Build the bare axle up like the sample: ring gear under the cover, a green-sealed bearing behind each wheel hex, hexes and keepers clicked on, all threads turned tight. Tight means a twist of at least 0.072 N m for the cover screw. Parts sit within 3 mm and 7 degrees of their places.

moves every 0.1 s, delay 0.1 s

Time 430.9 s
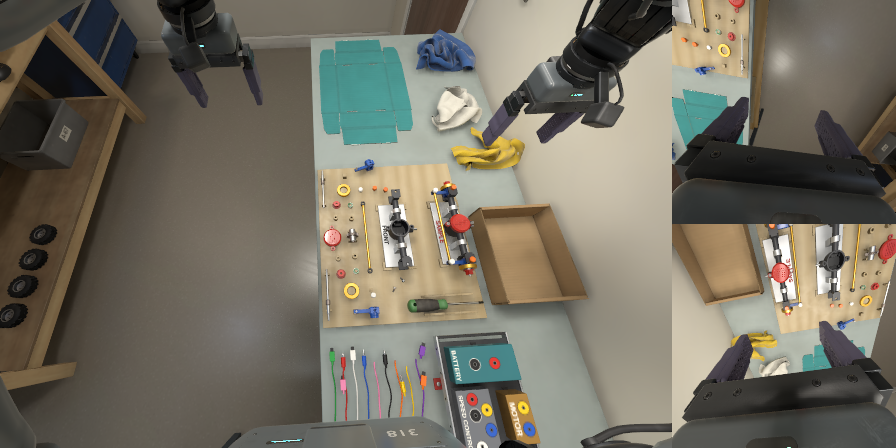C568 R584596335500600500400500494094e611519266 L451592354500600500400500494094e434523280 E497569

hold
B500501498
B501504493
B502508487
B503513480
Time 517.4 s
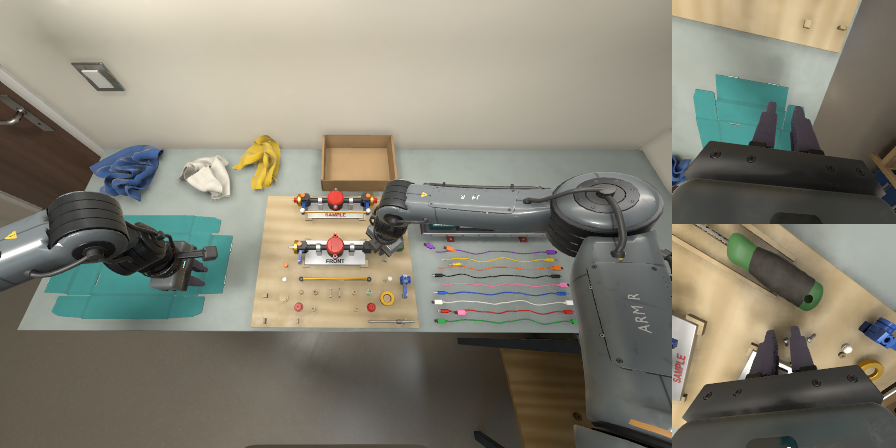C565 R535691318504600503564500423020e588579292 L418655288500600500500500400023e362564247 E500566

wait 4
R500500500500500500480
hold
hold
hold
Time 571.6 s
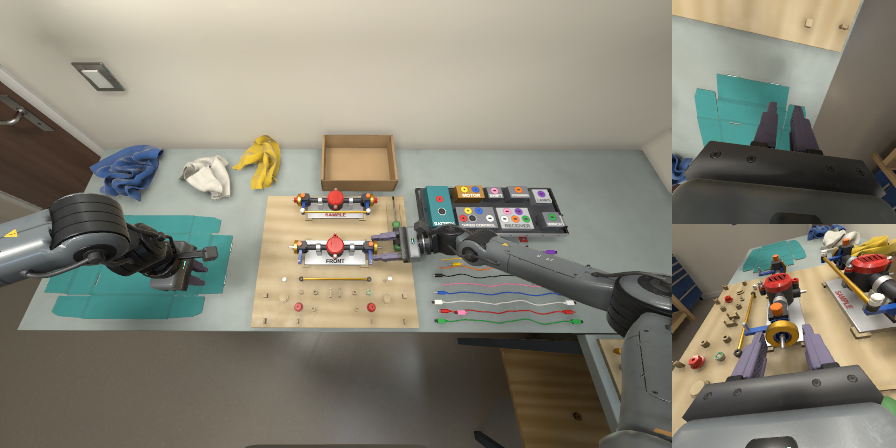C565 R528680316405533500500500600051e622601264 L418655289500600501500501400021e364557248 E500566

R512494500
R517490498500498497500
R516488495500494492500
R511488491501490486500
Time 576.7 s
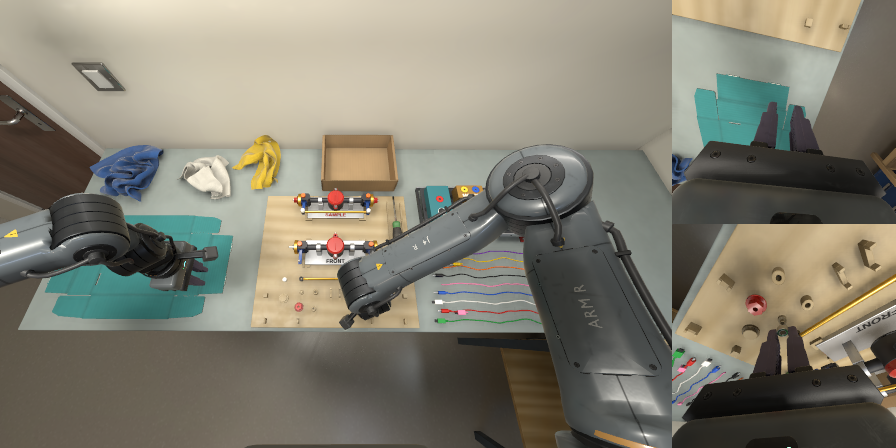C565 R528684288512598518419500559014e575568296 L418655289500600501500501400021e364557248 E500566

R510496513479518519500
R511497514480518521500
R511498514482518522500
R510499515484519523500
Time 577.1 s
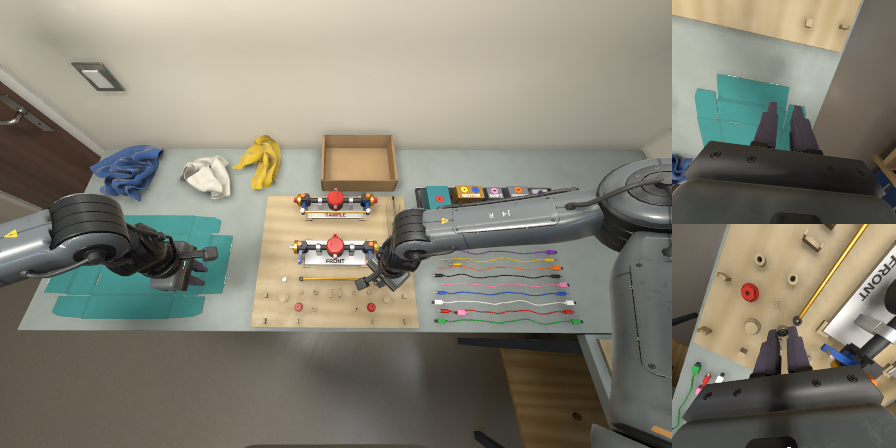C565 R532682293489599490435500576014e598568289 L418655289500600501500501400021e364557248 E500566

R509499516485519524500
R509499517487518525500
R509499519489518526500
R509499521491519527500
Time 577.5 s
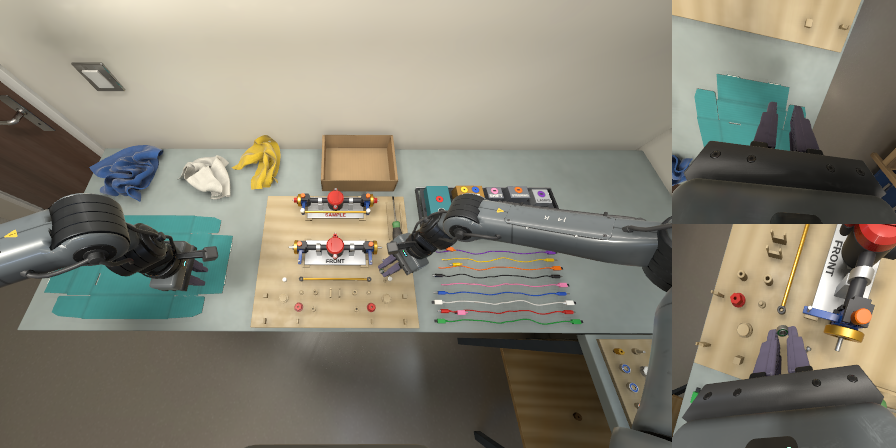C565 R537682301445580478463500593014e620580273 L418655289500600501500501400021e364557248 E500566

R508498522493519527500
R506498523495518527500
R504498523496517526500
R497499517498513519500
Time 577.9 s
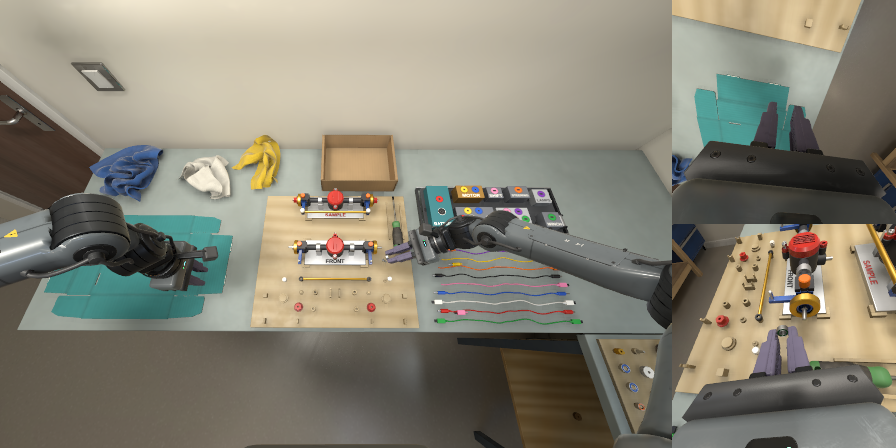C565 R540681310416553489486500599014e626590265 L418655289500600501500501400021e364557248 E500566

R490499510500509512500
R490499505
hold
hold
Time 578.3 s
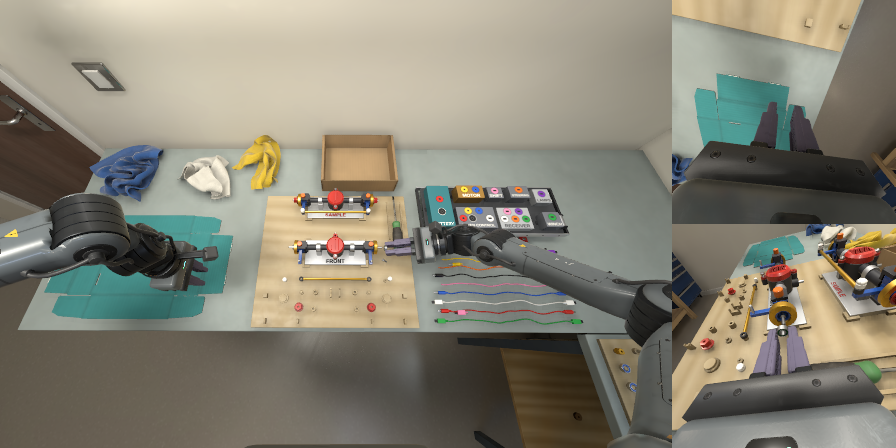C565 R538680315406534501501500600014e626599260 L418655289500600500500500400021e364557248 E500566

R500500500499500500500
hold
hold
hold
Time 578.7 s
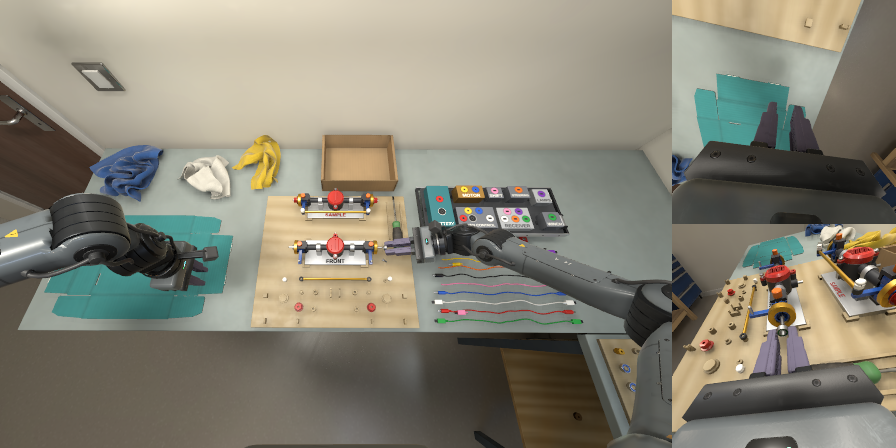C565 R538680315406534500501501600014e626599260 L418655289500600501500501400021e364557248 E500566

R495500500
R491500501501500501500
R490500501
R492500500500500500500
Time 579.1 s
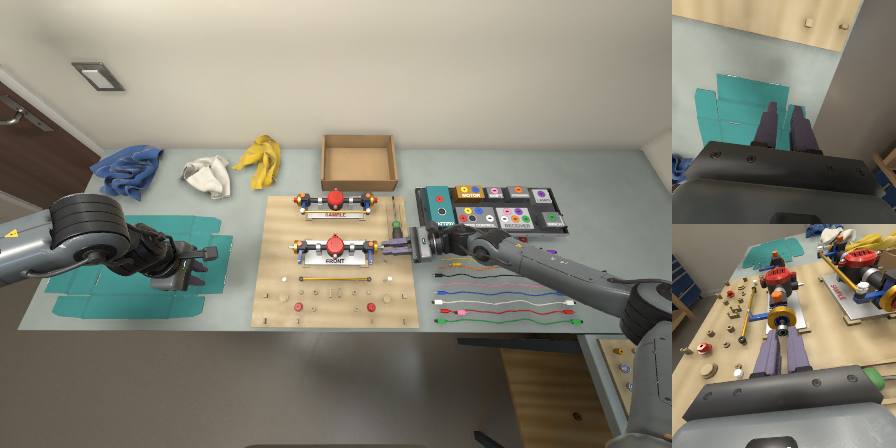C565 R535680315406534501501500600014e625600261 L418655289500600501500501400021e364557248 E500566

R491500500
R491500500
hold
R499500500
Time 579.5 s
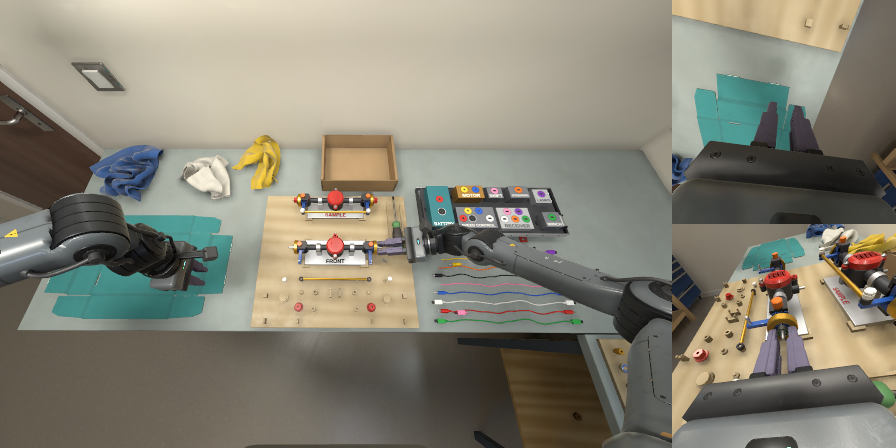C565 R531680315406534500501500600014e624601262 L418655289500600501500501400021e364557248 E500566

hold
hold
R500500500500500500514
hold
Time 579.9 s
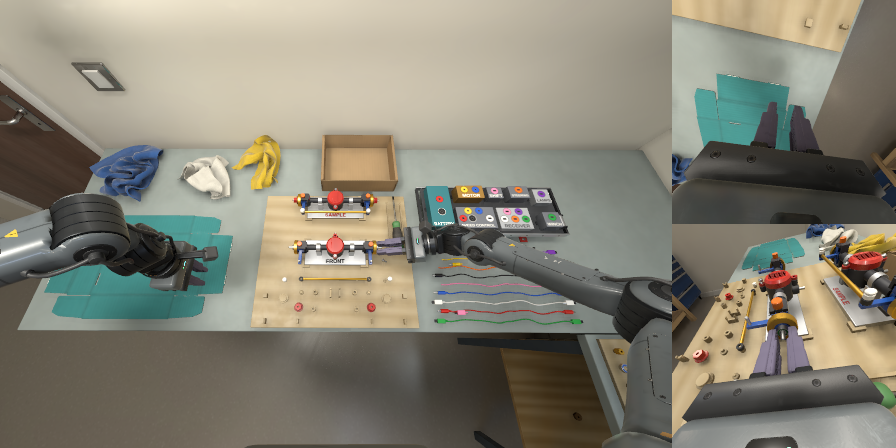C565 R531680315406534500501500600014e624601262 L418655289500600501500501400021e364557248 E500566

hold
hold
hold
hold
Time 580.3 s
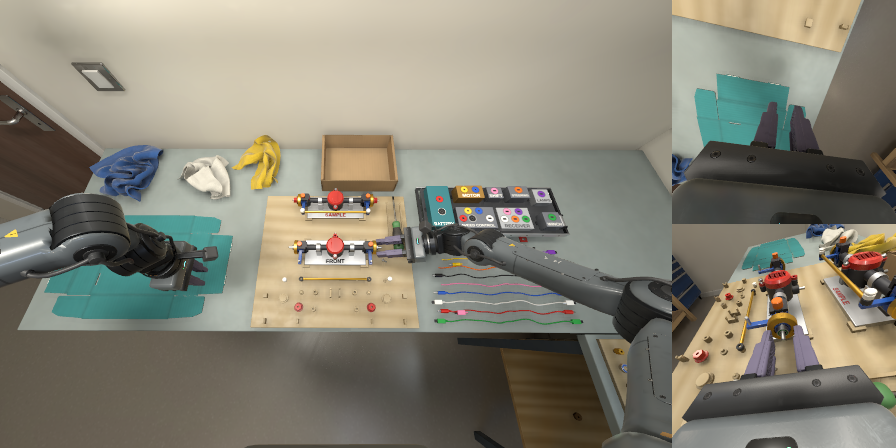C565 R531680315406534500501500600028e624601262 L418655289500600501500501400021e364557248 E500566

hold
hold
R499500500
R498500500
hold
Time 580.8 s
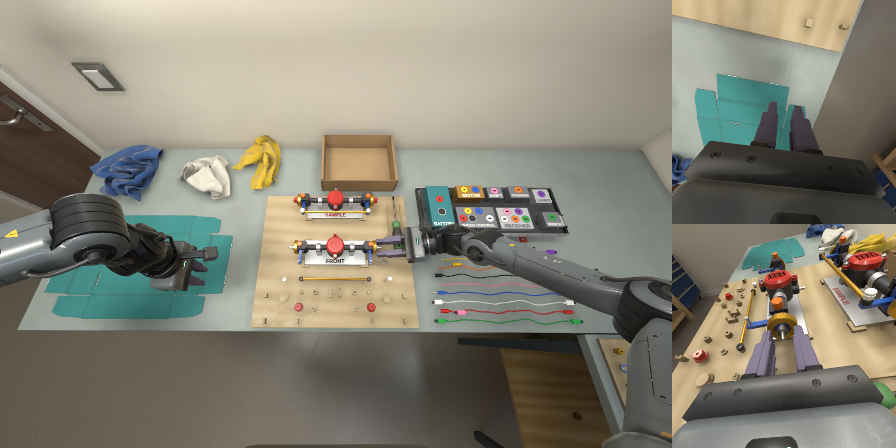C565 R531680315406534501501500600028e624601262 L418655289500600501500501400021e364557248 E500566

hold
hold
hold
R500499500
R507495500
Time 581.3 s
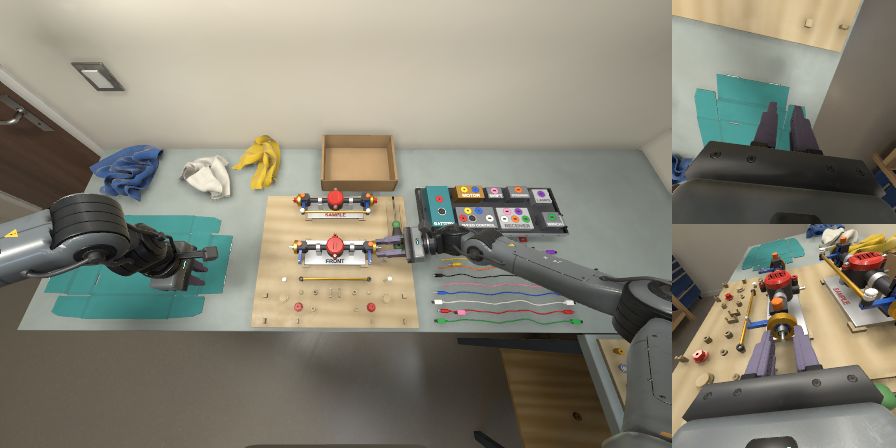C565 R531680315406534500501500600028e624601262 L418655289500600501500501400021e364557248 E500566

R514491499500500499500
R516490494500498494500
R512491488500495488500
R504494480501492480500
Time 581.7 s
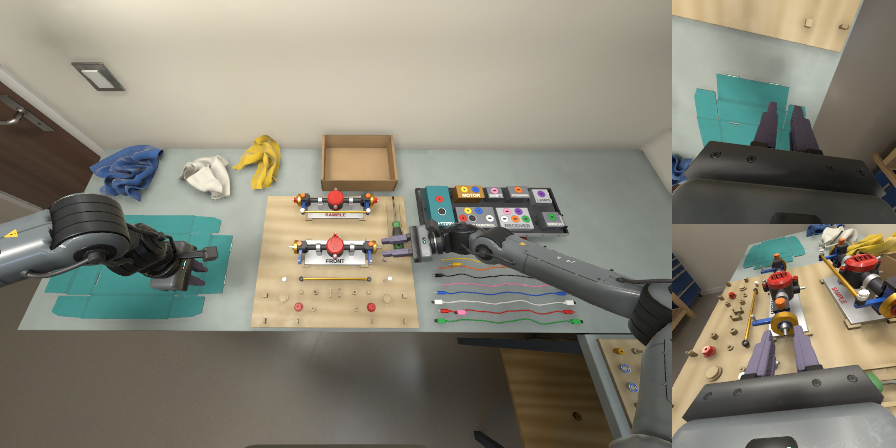C565 R536677313408540499498500600028e628593260 L418655289500600501500501400021e364557248 E500566

R499497473502490474500
R496498471503490471500e497468514
R494499471504490470500e491471518
R493500472505489471500e483477524
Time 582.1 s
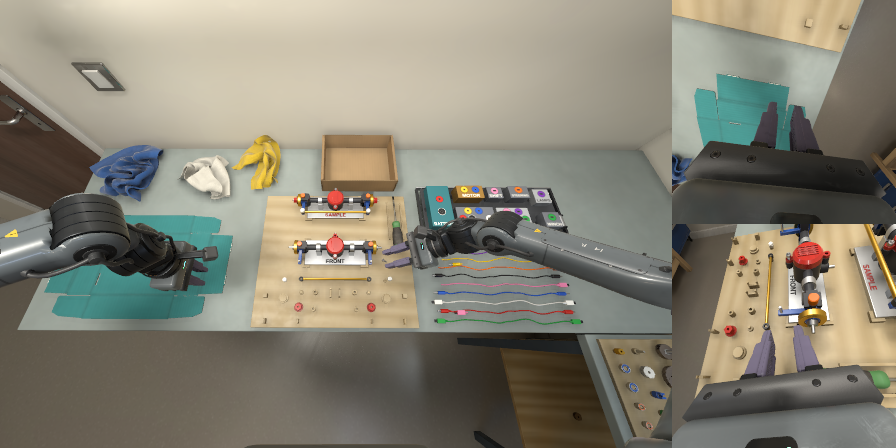C565 R536675302432572490485500599028e627580266 L418655289500600500500500400021e364557248 E500566

R493500472506489471500e474479531
R493500474507490472500
R492500475508490472500
R491500475510489472500
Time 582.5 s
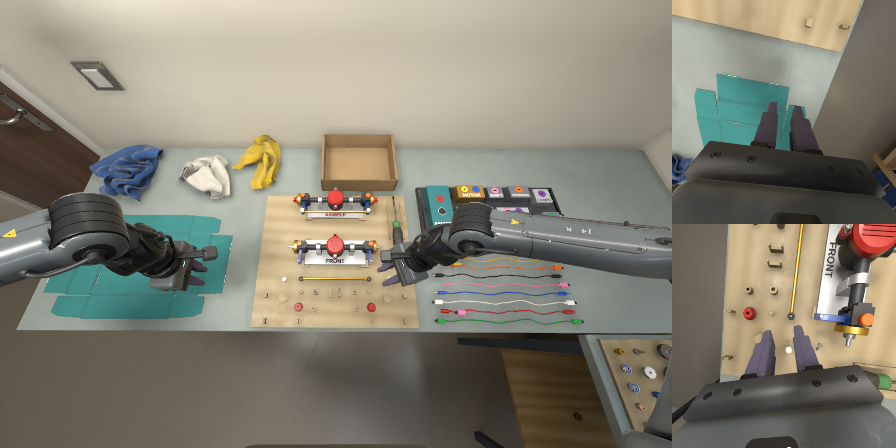C565 R533674290470595490469500595028e613571280 L418654289500600501500501400021e364556248 E500566

R491501476511489473500
R492503477511490474500
R491504479512491475500
R492506482510492480500e407501515
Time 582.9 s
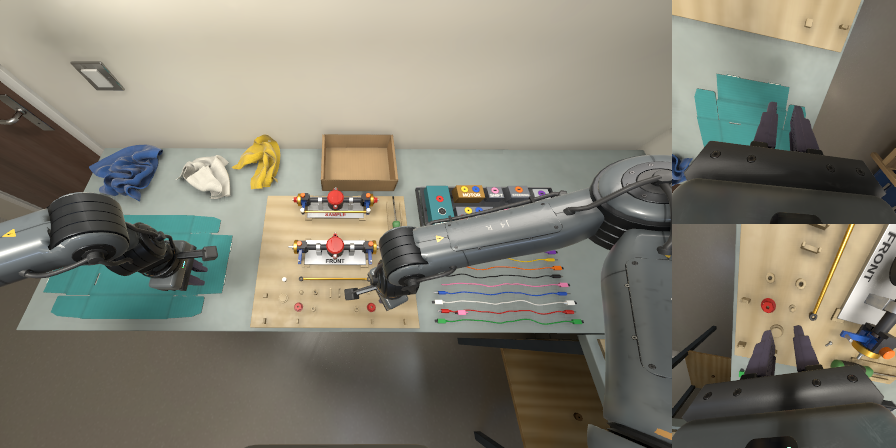C565 R530675281507600504455500590028e587568293 L418654289500600500500500400021e364556248 E500566

R494507487508494485500e423498504
R498504494505497491500e453498499
R499502497e483500499
hold
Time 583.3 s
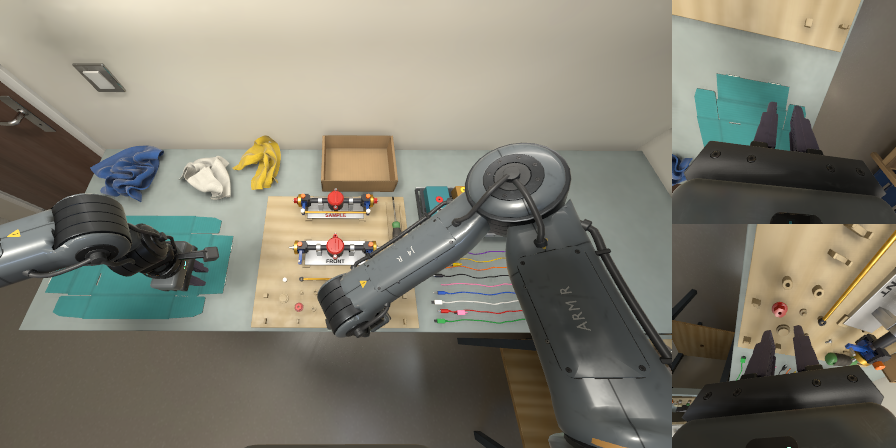C565 R528678276529594518447500585028e554569296 L418655289500600500500500400021e364557249 E500566

hold
hold
hold
hold
R500513499e489501499
